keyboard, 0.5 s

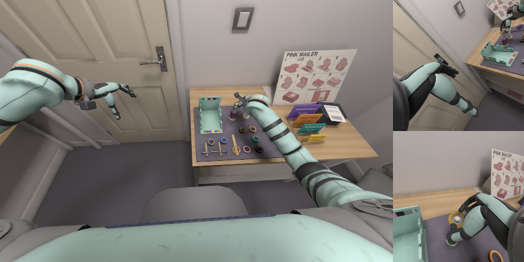R 215 508 492, -43 82 38, 67 0 74, 21, tips 14 15 91, 14 61 92, 5 37 54. L -243 336 317, 19 98 4, -30 10 -95, 81, tips 13 10 103, 18 -89 104, 3 -90 105. Base. Camera 1434, 0 84 54, 100 0 0

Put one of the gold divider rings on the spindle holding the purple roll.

R> f37 x15
